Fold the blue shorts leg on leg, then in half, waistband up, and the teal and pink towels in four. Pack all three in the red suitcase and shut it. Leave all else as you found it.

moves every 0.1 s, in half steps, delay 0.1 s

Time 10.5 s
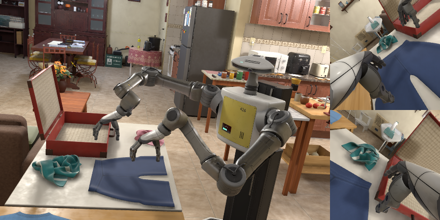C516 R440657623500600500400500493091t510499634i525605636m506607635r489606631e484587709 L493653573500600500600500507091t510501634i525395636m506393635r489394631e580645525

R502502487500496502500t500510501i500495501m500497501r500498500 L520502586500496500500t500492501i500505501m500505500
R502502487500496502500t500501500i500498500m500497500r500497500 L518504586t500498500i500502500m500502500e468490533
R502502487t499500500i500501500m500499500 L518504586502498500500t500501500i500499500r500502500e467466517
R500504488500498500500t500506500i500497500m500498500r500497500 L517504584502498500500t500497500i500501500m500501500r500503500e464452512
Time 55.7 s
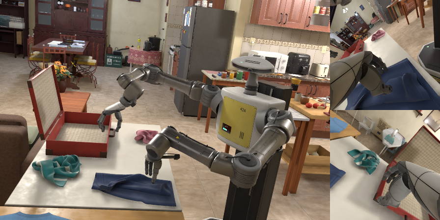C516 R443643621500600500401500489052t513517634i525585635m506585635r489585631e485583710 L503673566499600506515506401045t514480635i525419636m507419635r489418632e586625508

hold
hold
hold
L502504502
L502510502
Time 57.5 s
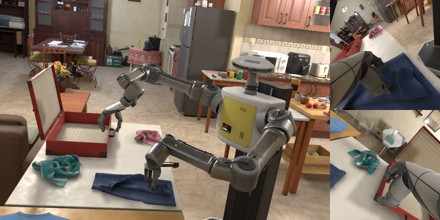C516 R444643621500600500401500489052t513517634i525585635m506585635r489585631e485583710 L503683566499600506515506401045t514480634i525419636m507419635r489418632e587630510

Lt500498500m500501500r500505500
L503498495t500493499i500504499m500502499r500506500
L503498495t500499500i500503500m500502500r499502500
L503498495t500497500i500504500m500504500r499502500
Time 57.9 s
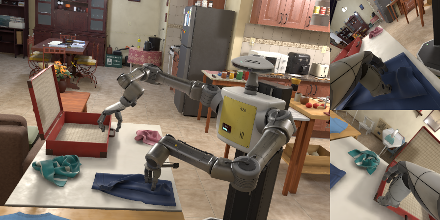C516 R444643621500600500401500489052t513517634i525585635m506585635r489585631e485583710 L503683565499600506515506401039t514476633i525422635m507421635r489423632e587630509

L503498495t500498501i500504501m500504501r500503500
L503498495i500504500m500505500
L503500495t500497501i500504500m500505500r500504500
L503500495t501496500i500503500m500504500
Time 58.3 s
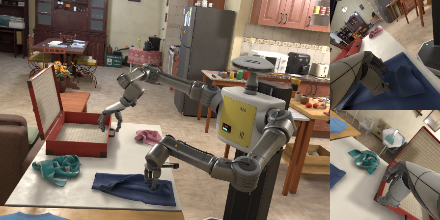C516 R444643621500600500401500489052t513517634i525585635m506585635r489585631e485583710 L504683564499600506515506401031t515473634i525426636m507426635r489426632e587629509

L503498495t500498500i500502500m500501500r500504500
L503498495t501492498i500506499m500502499r500506500
L503500495t501488497i499508498m500504499r500506500
L503500495t501487497i499508498
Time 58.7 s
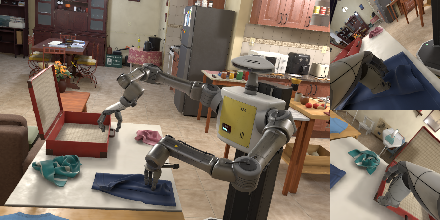C516 R444643621500600500401500489052t513517634i525585635m506585635r489585631e485583710 L504683563499600506515506401021t516467633i525432635m507429635r489432632e588629509

L503498495t500491497i499505498m500504499r500502500
L503498495t500495498i500504499m500503499r500502500
L503498495t499497500r500502500
L503498495t499498500m500502500
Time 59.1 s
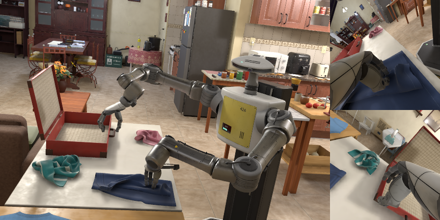C516 R444643621500600500401500489052t513517634i525585635m506585635r489585631e485583710 L504683562499600506515506401004t518457630i524438633m507434634r489436632e588630509

Lt499498500i500502500m500502500r500502500
L505498497t499497499i500503500m500503500r500502500
L505498495t499497500r500503500
L503498493t499497499i500503499m500502500
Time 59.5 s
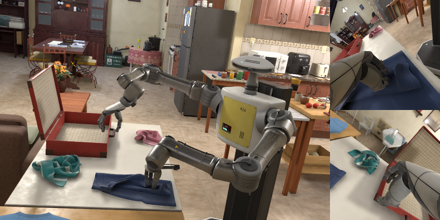C516 R444643621500600500401500489052t513517634i525585635m506585635r489585631e485583710 L504683561499600506515506401002t518456631i524440634m507436634r489438632e588629508

Lt499496499i499504499m500502500r500502500
L504500497t499496499m500502500r500502500
Lt499496499
Lt500495499i500505499m500502500r500502500
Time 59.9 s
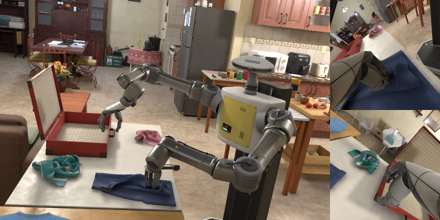C516 R444643621500600500401500489052t513517634i525585635m506585635r489585631e485583710 L504683560499600506515506401000t518455632i524440634m507438634r489440632e588629508

L502498500t500495499
Lt500494498m500502499
Lt500493498i499506498m500503499r500502500
Lt500493498
Lt500493498
Lt500493498i499507498
Lt500493498r500501500
Lt500493497m500503499
L504492497t500492497i499508497
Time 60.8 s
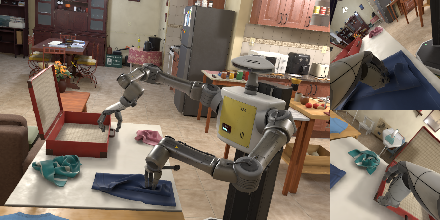C516 R444643621500600500401500489052t513517634i525585635m506585635r489585631e485583710 L504683560499600506515506401000t518455633i525441635m507440634r489444632e588629508

L503486495502500502500t500492497r500501500
L504480491506500501500t500492497
L504474489508500500500t500492497
L503472485509500502500t500492497
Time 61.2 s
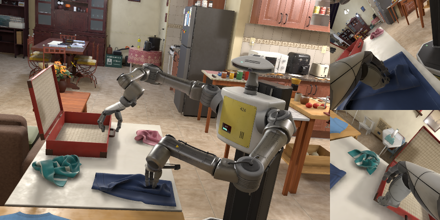C516 R444643621500600500401500489052t513517634i525585635m506585635r489585631e485583710 L504681559499600508515508401000t518455632i525441635m507441634r489445632e589629508

L505474483511500502500t500492497
L506476480513500502500t500492497
L506478478513500502500t500492497
L503480477511500502500t500492497
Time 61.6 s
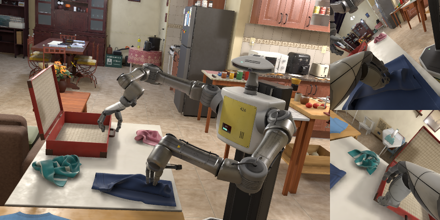C516 R444643621500600500401500489052t513517634i525585635m506585635r489585631e485583710 L505675556497599517514517402000t518455632i525441635m507441634r489445632e591628506

L505484476511500502500t500492497
L506486478511500502500t500492497e502500498
L504490481510500500500t500492497e500500500
L503492483508500500500t500492497e498498500
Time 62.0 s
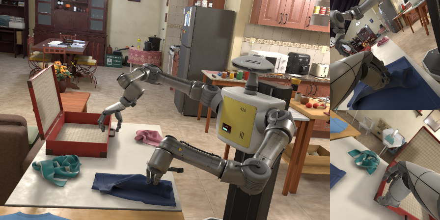C516 R444643621500600500401500489052t513517634i525585635m506585635r489585631e485583710 L505671551496597524514525404000t518455632i525441635m507441634r489445632e593629505

L504496489t500492497e496502503
L505496493502500500500t500492497e496502503
Lt500492497
Lt500492497
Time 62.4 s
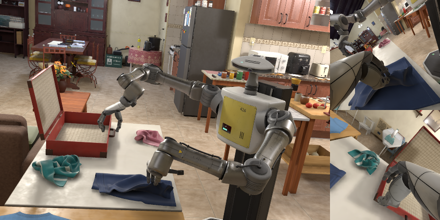C516 R444643621500600500401500489052t513517634i525585635m506585635r489585631e485583710 L505671549496596528514528405000t518455632i525441635m507441634r489445632e594628504

Lt500492497
Lt500492497
Lt500492497
Lt500492497
L503500493504500501500t500492497
L505502485509498502500t500492497
L507504474513498503500t500492497
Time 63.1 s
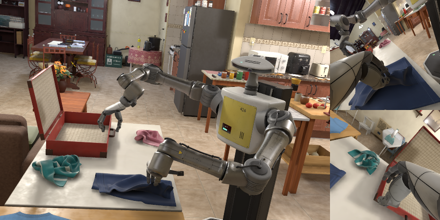C516 R444643621500600500401500489052t513517634i525585635m506585635r489585631e485583710 L505671548496595530514530406000t518455632i525441635m507441634r489445632e594629504

L508504468515498503500t500492497
L510508467517496503500t500492497
L510512467517496503500t500492497
L508516470517496503500t500492497
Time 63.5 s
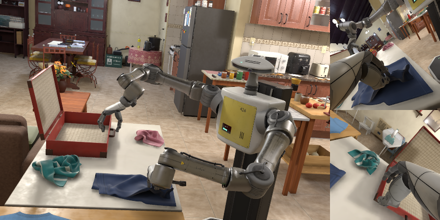C516 R444643621500600500401500489052t513517634i525585635m506585635r489585631e485583710 L506672543493592539516539409000t518455632i525441635m507441634r489445632e597632504

L508518472517496503500t500492497
L509520474515496503500t500492497
L508522478513498503500t500492497
L507522482511498502500t500492497
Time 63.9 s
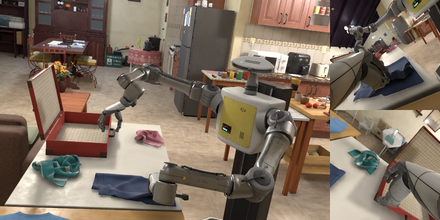C516 R444643621500600500401500489052t513517634i525585635m506585635r489585631e485583710 L508677536490586551517552416000t518455632i525441635m507441634r489445632e598637505

L505518487509498502500t500492497
L506514491506498501500t500492497
L505510495504498501500t500492497
L504504497t500492497
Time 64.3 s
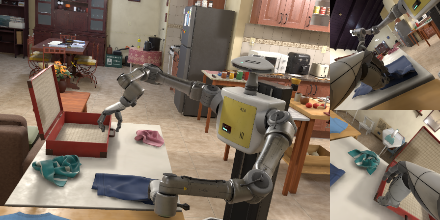C516 R444643621500600500401500489052t513517634i525585635m506585635r489585631e485583710 L508680534488582556518557420000t518455632i525441635m507441634r489445632e598640507

L504500499500500500500t500492497
Lt500492497
Lt500492497
Lt500492497
Lt500492497
Lt500492497
Lt500495498i499505498m499501500r500499500
L502496500t499502501i499500500m500498501r500494500
L502496498t499507502i500496500m500495501r500491500
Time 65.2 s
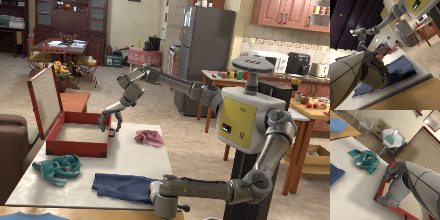C516 R444643621500600500401500489052t513517634i525585635m506585635r489585631e485583710 L508681534488582556518557420000t518455632i525441635m506441634r489444632e598641507

Lt499507502m500496501r500493500
L504498497t498509501i500493501m500494501r500493500
Lt500503500i500498500m500499500r500498500
Lt499504500i500496500m500496500r500496500
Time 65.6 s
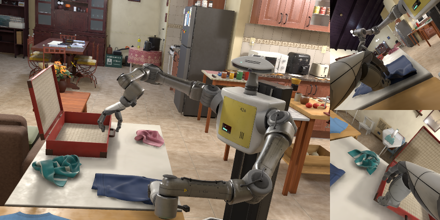C516 R444643621500600500401500489052t513517634i525585635m506585635r489585631e485583710 L508681533488582556518557420013t516464634i525435635m506435635r489435632e597640507

L504498499t499504500i500496500m500496500r500496500
hold
Lt500502500
hold
